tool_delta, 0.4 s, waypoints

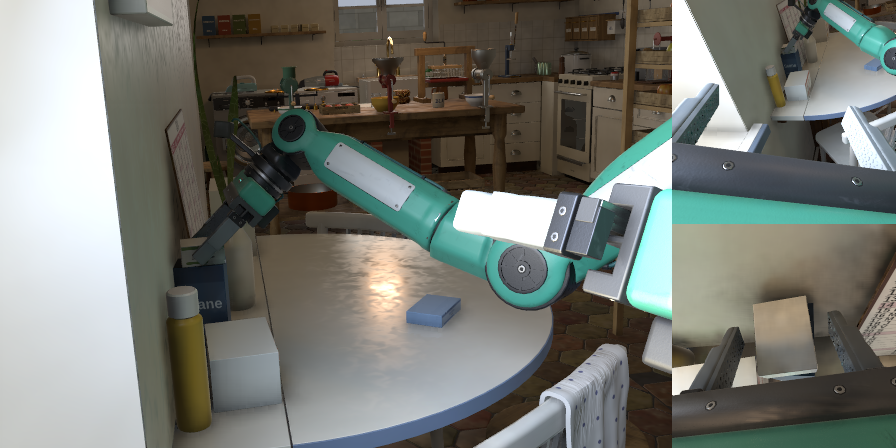R -203 269 1019, -72 68 -16, -22 0 98, 75. L 117 109 380, -44 7 89, 83 41 38, 110. Camera 1222, -1 23 97, 100 5 0

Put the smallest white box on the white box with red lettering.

R499500499500500500467 L500500500500500500500
